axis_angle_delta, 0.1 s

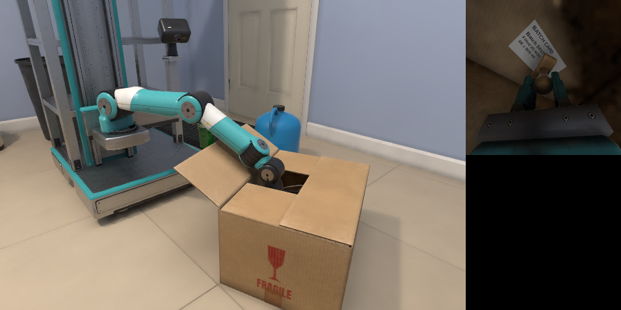R 818 149 96, 13 5 -99, 94 -33 10, 30. Camera 1333 -479 674, -70 60 -39, 65 76 0

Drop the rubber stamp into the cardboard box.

position: 0.3 0.1 -1.5; rotation: 0.34 -0.94 0.04 0.2; gripper: 0.0
